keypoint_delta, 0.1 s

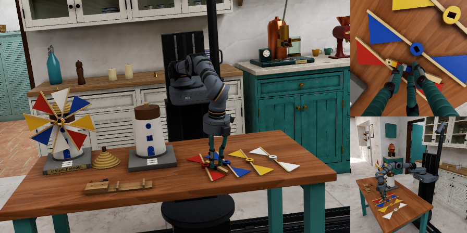R 108 558 1438, -9 98 16, 100 9 -3, 26. Base. Camera 583, -2 24 97, 100 9 0

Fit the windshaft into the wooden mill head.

R500480501506501500494499500 B500500500
